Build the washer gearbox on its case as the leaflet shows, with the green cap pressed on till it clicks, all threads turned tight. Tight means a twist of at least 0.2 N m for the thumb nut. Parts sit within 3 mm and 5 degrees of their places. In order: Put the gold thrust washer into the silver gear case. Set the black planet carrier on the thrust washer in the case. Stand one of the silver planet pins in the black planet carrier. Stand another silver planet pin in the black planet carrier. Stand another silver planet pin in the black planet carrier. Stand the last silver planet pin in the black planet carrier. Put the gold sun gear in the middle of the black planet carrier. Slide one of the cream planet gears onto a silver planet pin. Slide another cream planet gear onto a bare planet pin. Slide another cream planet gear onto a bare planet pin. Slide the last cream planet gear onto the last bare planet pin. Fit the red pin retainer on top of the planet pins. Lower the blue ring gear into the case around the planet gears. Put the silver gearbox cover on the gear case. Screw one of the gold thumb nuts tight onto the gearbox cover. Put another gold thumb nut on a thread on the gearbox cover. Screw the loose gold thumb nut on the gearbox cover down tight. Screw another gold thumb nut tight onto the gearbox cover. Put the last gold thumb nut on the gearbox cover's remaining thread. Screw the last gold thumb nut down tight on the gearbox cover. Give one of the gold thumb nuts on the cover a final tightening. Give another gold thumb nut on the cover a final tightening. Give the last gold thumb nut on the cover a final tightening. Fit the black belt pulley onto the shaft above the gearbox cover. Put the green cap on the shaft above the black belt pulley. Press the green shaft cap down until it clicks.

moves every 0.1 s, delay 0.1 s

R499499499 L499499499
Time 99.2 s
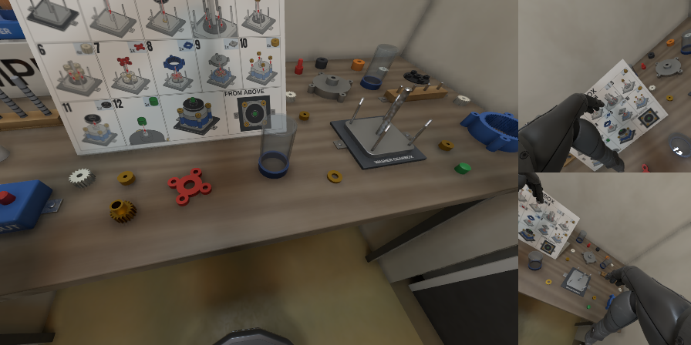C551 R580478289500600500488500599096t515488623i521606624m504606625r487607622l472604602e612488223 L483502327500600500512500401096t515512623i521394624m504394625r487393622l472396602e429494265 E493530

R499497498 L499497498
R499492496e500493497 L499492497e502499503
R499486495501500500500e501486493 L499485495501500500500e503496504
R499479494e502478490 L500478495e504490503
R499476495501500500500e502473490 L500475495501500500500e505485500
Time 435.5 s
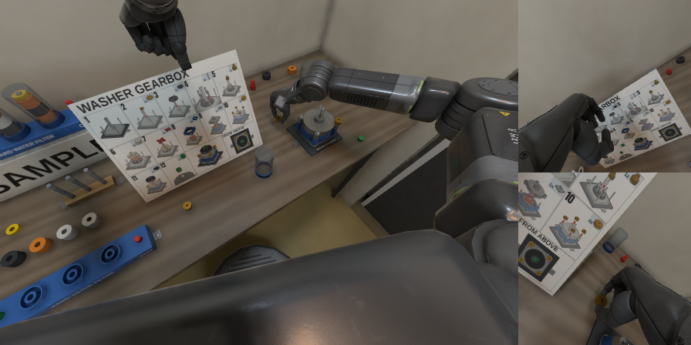C560 R517626379500600501440500580009t515529624i516564626m507544566r490541559l479540554e600562319 L462558343501600500561500421006t517468606i518438608m506456575r490460566l478461559e407511287 E488559

R538477498
R530493499500499500500
R518504499
hold
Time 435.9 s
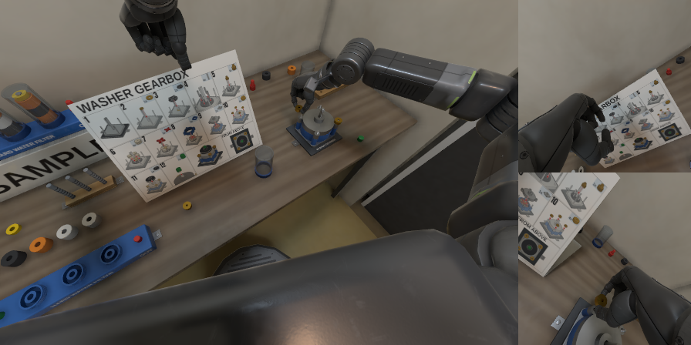C560 R533614380500600501439499580009t515529624i516564626m507544566r490541559l479540554e610558312 L462558344501600500561500421006t517468606i518438608m506456575r490460566l478461559e406511287 E488559

hold
hold
R499499498500500499500
hold
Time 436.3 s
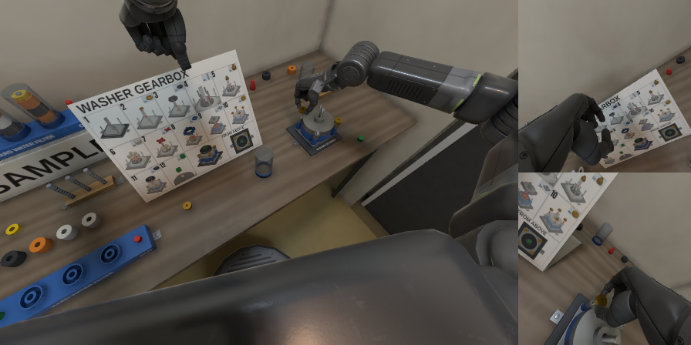C560 R536616380500600501439499579009t515529624i516564626m507544566r490541559l479540554e611558311 L462558344501600500561500421006t517468606i518438608m506456575r490460566l478461559e406511287 E488559

hold
R500501499
R500504498499500501500
R500505498
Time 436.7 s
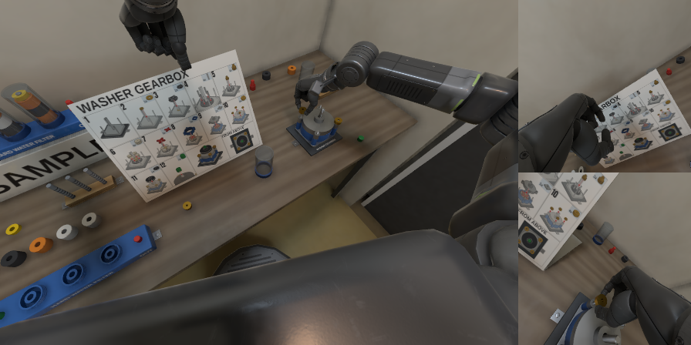C560 R536616380501600501439500579009t515529624i516564626m507544566r490541559l479540554e611558311 L462558344501600500561500421006t517468606i518438608m506456575r490460566l478461559e406511287 E488559

R500504498
R499503499
R499503499
hold
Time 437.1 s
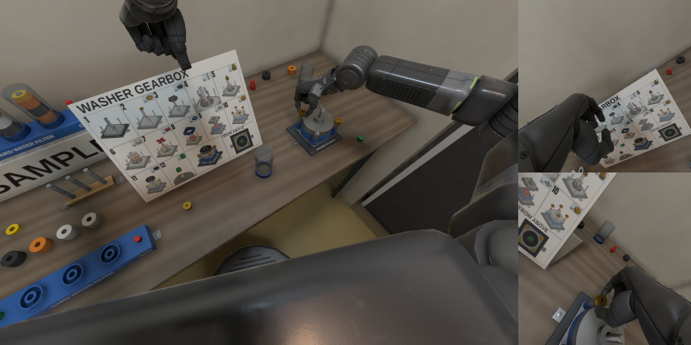C560 R536618379500600500439500579009t515529624i516564626m507544566r490541559l479540554e611559311 L462558344501600500561500421006t517468606i518438608m506456575r490460566l478461559e406511287 E488559

hold
R499499499
hold
hold
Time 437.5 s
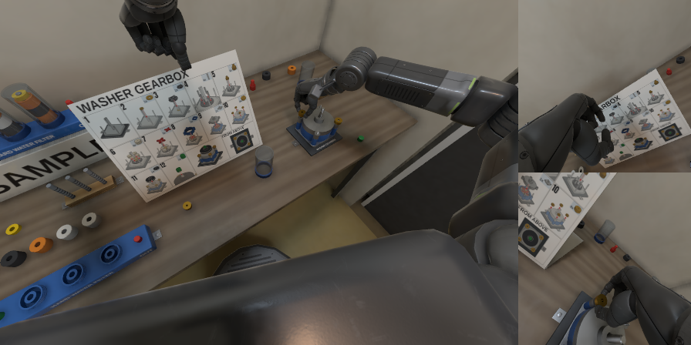C560 R536619379500600500439500579009t515529624i516564626m507544566r490541559l479540554e611559311 L462558344501600500561500421006t517468606i518438608m506456575r490460566l478461559e406511287 E488559

R499500499t501510497i501491497m500501499r500501499l500501499
R499501499t501511497i501490497m500501498r500501498l500501498
R500502499m500501498
R500502499500503500500m500500498r500501498
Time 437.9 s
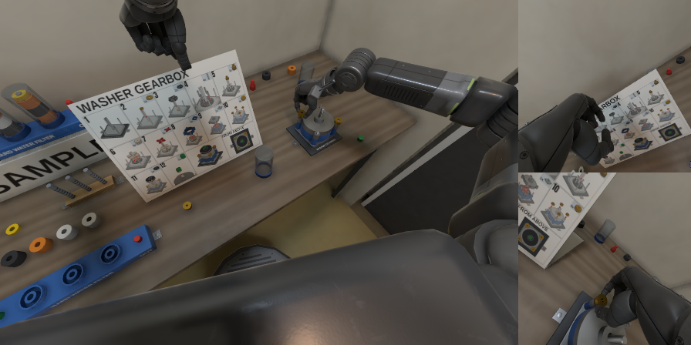C560 R536620379500600500439500579009t515530624i515563625m507545565r490542558l478541553e611559311 L462558344501600500561500421006t517468606i518438608m506456575r490460566l478461559e406511287 E488559

R500501498500517499500l500500499e499507500
R500500497500533499500m500500499
R500499497501547499500
R500499498501555500500
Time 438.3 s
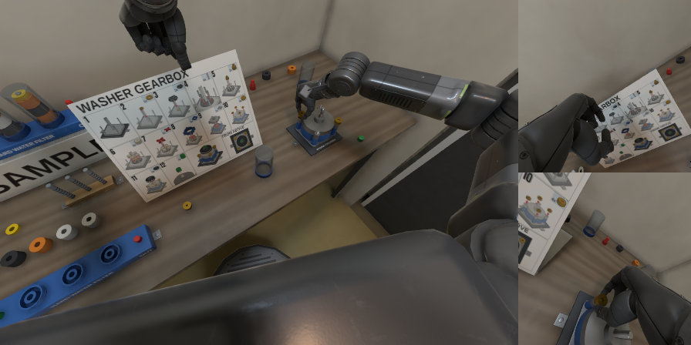C560 R536620379500600499462501592009t515531624i515564626m507545563r490543556l478541551e610561311 L462558343501600500561500421006t517468606i518438608m506456575r490460566l478461559e406511287 E488559

R500498498501560500500
R500498499500563500500
R500498498500556499500
R500498498500534499500
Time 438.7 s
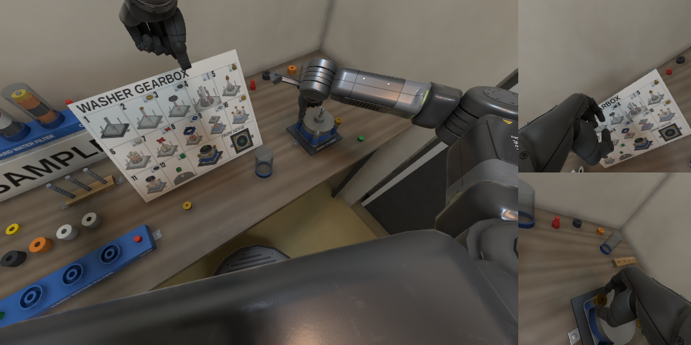C560 R537620379499600500538500593009t515531624i515564626m507545563r490543556l478541551e600566318 L462558344501600500561500421006t517468606i518438608m506456575r490460566l478461559e406511287 E488559

R500498498500514499500
hold
hold
Rt500508498i501490497
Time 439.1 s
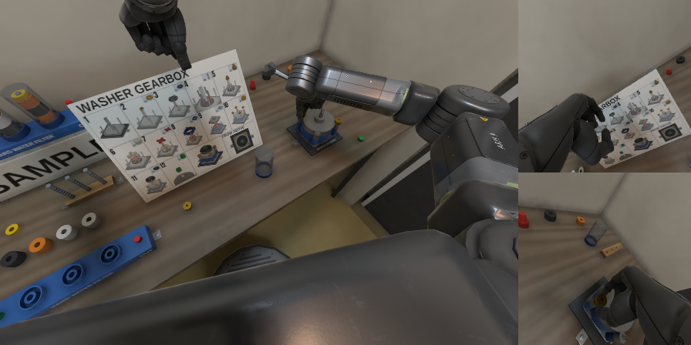C560 R537620379500600500556500583009t516531624i515564626m507545563r490543556l478541551e593568322 L462558343501600500561500421006t517468606i518438608m506456575r490460566l478461559e407510287 E488559

Rt500503499i501496499
Rt499500500i500501500
Rt500499500i500501500
Rt500498500i500502500
R500499499t500498500i500502500
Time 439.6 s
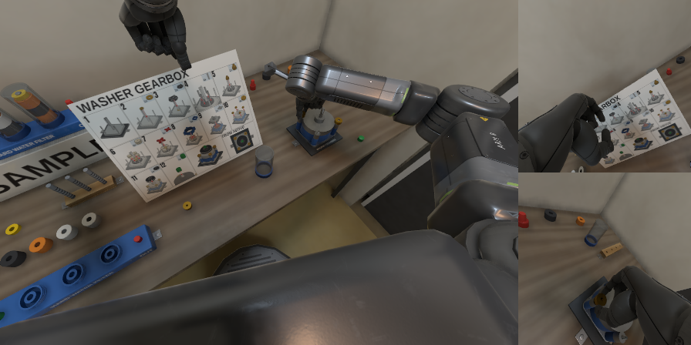C560 R537620379500600500556500583011t516529624i515566626m507545563r490543556l478541551e593568322 L462558343501600500561500421006t517468606i518438608m506456575r490460566l478461559e407510287 E488559

Rt500497500i500503500
Rt500497500m500499503r500499502l500499501
Rm500499506r500498504l500499504
Rm500500506r500499503l500499503
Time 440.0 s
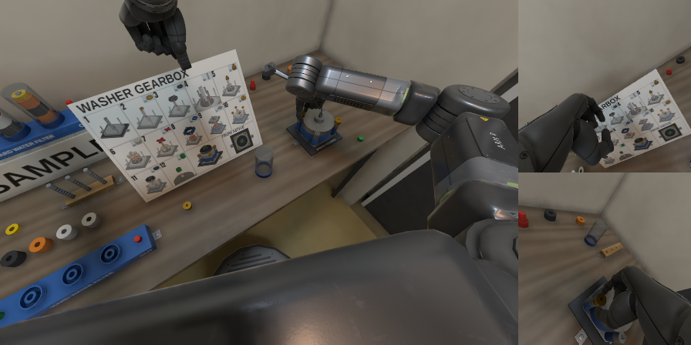C560 R537620379500600500556500583016t515526624i515569626m507544565r490542558l478541552e593568322 L462558344501600500561500421006t517468606i518438608m506456575r490460566l478461559e407511287 E488559

Rt500499500m500500506r500497504l501499505
Rm499500505r500499505l501499504
Rm499499503l501499504
R495499502m500500502r500501503
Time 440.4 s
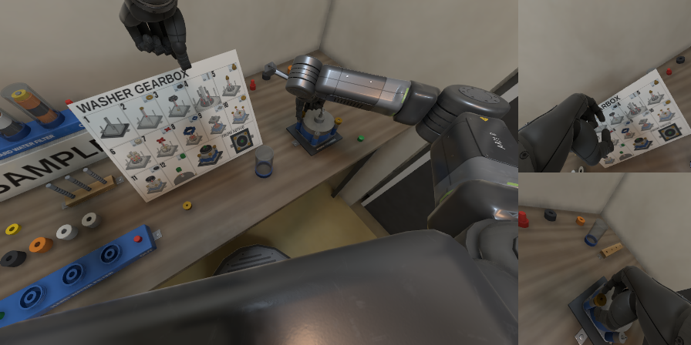C560 R537620379500600500556500583017t515525624i515570626m506544573r490540564l479539558e593568322 L462558344501600500561500421006t517468606i518438608m506456575r490460566l478461559e407511287 E488559

R489499505
R485498501
R485498491
R499498482
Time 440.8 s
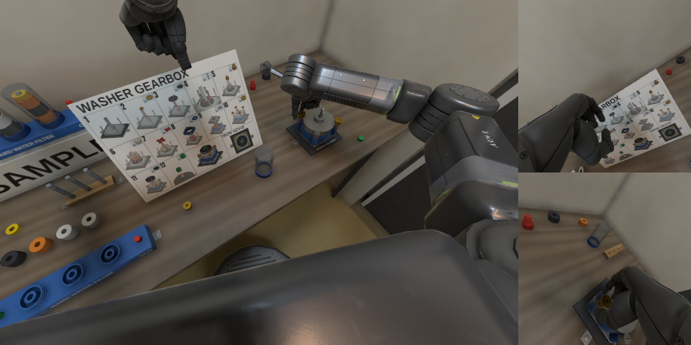C560 R534620380500600500556500583017t515525624i515570626m506543574r490540565l479539559e590569323 L462558344501600500561500421006t517468606i518438608m506456575r490460566l478461559e406511287 E488559

R516499479
R528500493i500495499
R529500511i499489498e516493492
R510498525i500492498
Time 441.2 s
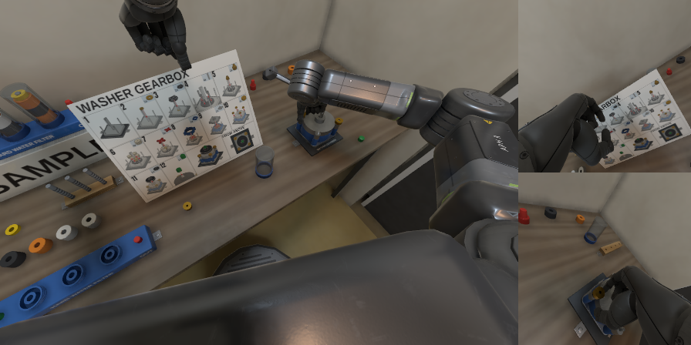C560 R539620376500600500555500583017t515525624i515571626m506544574r490540565l479539559e595569320 L462558343501600500561500421006t517468606i518438608m506456575r490460566l478461559e407510287 E488559

R490499525i500499500
R473500506t500501500
R470498486t506505500
R488498474t507508500
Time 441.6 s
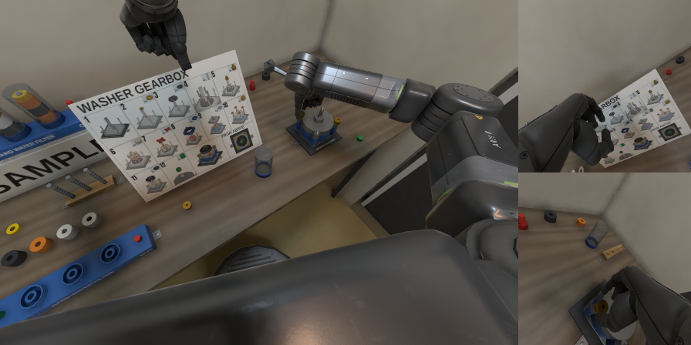C560 R536621383500600499555500583022t510519625i515569625m507544574r490540566l479539559e591568324 L462558344500600500561500421006t517468606i518438608m506456575r490460566l478461559e406511288 E488559

R511499473t502502500
R528499491
R530500510t499499500i499491499
R510498524i499493499e496495504
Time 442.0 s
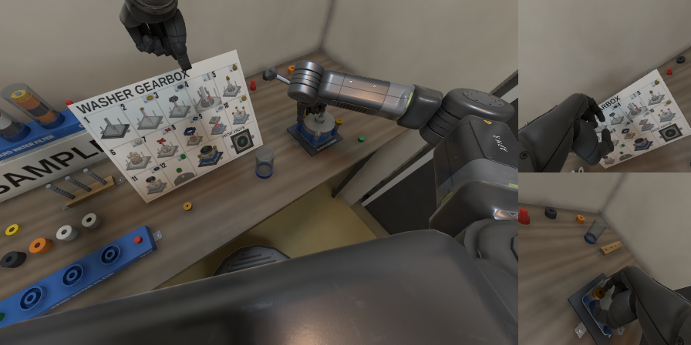C560 R539621376500600500555500583017t516525624i515571626m506544574r490540565l479539559e595569320 L462558343501600500561500421006t517468606i518438608m506456575r490460566l478461559e407511287 E488559

R489499525i499499500e480497512
R473499507e477500513
R471499487
R489499474t506508499
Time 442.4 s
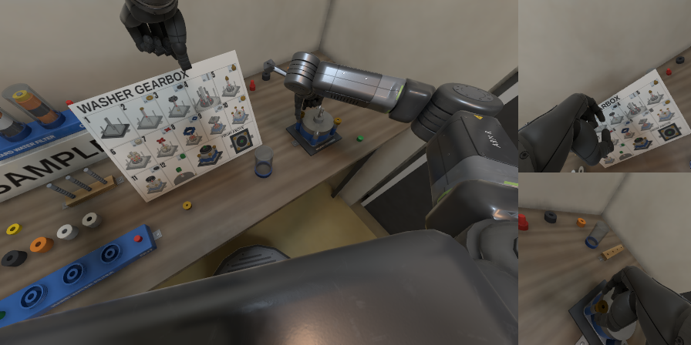C560 R535621382500600500555500583020t513521625i515569626m507544574r490540566l479539559e591568323 L462558344501600500561500421006t517468606i518438608m506456575r490460566l478461559e406511287 E488559

R511498473t501502500
R527498490i500497499
R529499510i500490498
R510499525i501493499
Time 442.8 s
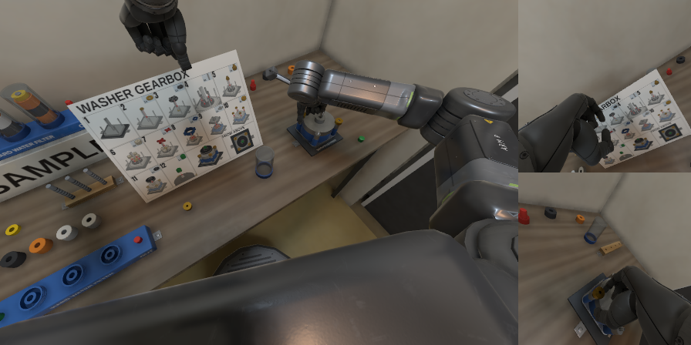C560 R539620375500600500555500583018t515525625i515571626m507544574r490540565l479539559e595569320 L462558343501600500561500421006t517468606i518438608m506456575r490460566l478461559e406511287 E488559

R490500526i500499500
R472500507e477500513
R471498487
R489498474t506507499
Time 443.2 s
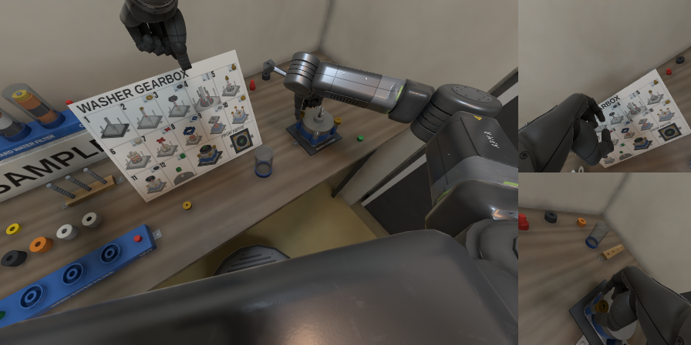C560 R536621383500600499555500583022t511519625i515568625m507544574r490540566l479539559e591569323 L462558344500600500561500421006t517468606i518438608m506456575r490460566l478461559e406511287 E488559

R511498473t501502499
R527499490
R529500510t499499500i499490499
R510498525i500493499
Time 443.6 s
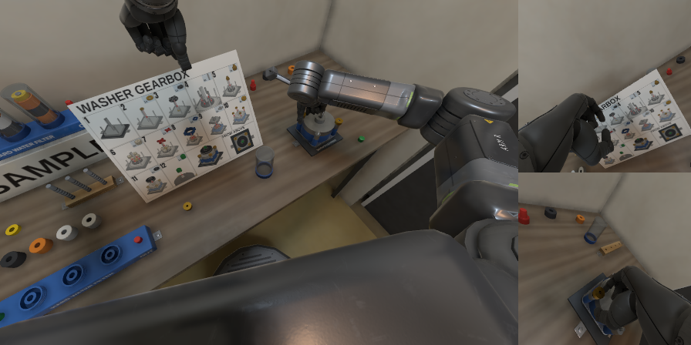C560 R539621375500600500555500583017t515525624i515571626m507544574r490540565l479539559e595569320 L462558343501600500561500421006t517468606i518438608m506456575r490460566l478461559e407511287 E488559

R490499526i500498500
R473499507i500501500
R471499487t506505500i500501500e484501508
R490499474t506507500
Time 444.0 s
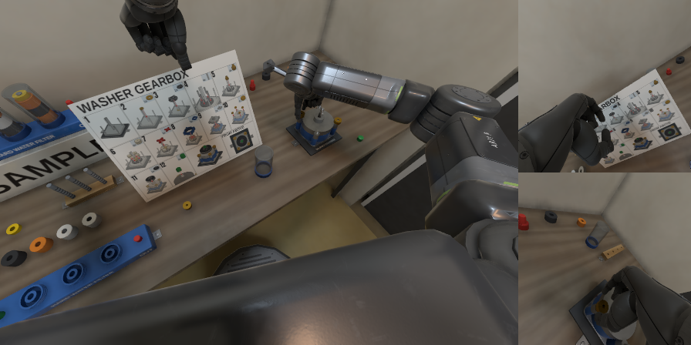C560 R535621382500600500555500583020t513521624i515569625m507544574r490540566l479539559e591569323 L462558344501600500561500421006t517468606i518438608m506456575r490460566l478461559e406511287 E488559

R511499473t501502500
R527499490
R529499510i499490499
R510498525i500493499
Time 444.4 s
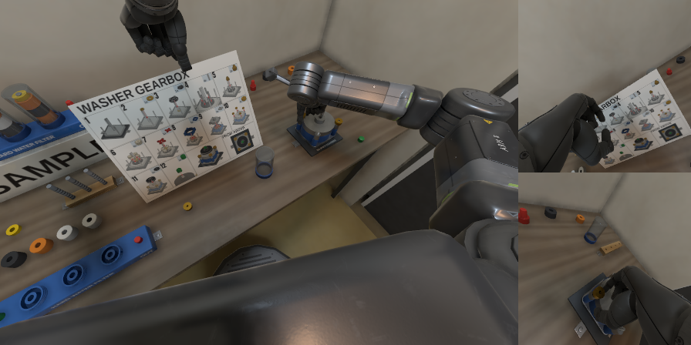C560 R537621375500600500556500583019t515525624i515574626m507544574r490540566l479539559e596569320 L462558343501600500561500421006t517468606i518438608m506456575r490460566l478461559e407511286 E488559

R490499526i500498500
R473500507i500501500
R471498487t506505500i500501500
R489498474t506507499e503500499
